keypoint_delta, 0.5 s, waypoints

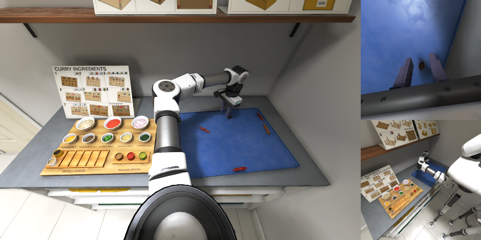R 257 518 535, -1 100 -1, -44 1 90, 33. Base. Head 0 48. Camera 593, 0 74 67, 100 0 0

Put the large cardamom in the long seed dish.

R546503513489500498512500506 B500500500 E499500
